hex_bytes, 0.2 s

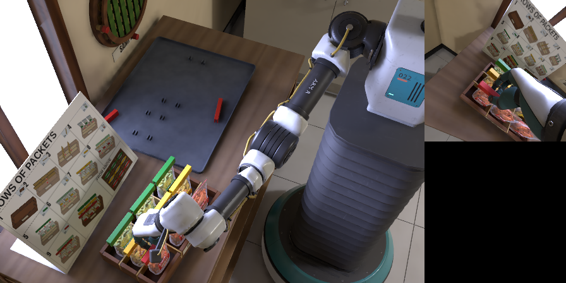R -141 1086 445, 12 99 -9, -92 14 37, 8, tips 17 37 125, 22 62 124, 2 58 121, -10 40 66, -22 39 59. Base. Camera 2044, 0 82 58, 100 0 0

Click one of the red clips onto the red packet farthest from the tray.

8107F78577DB8277DBFFF800800800800800800800800800800800800800800800800800800
